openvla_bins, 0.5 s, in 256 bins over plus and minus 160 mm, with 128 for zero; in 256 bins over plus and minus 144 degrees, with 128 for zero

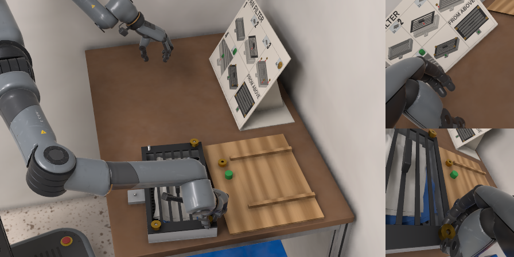R 43 243 1610, 0 76 66, 43 -59 68, 15, tips 13 29 123, 25 62 124, 6 58 123, -13 41 61. L -126 -242 2024, -1 74 67, -99 7 -9, 46, tips 17 -16 124, 26 -78 125, 6 -78 125, -15 -78 121. Base. Camera 1307, -1 -75 -66

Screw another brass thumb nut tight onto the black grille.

127 128 129 128 144 143 1 129 128 128 128 128 128 128 128 128 128 129 126 128 128 128 128 128 128 122 128 128 128 128 128 128 128 128 128 128 128 128 128 128 128
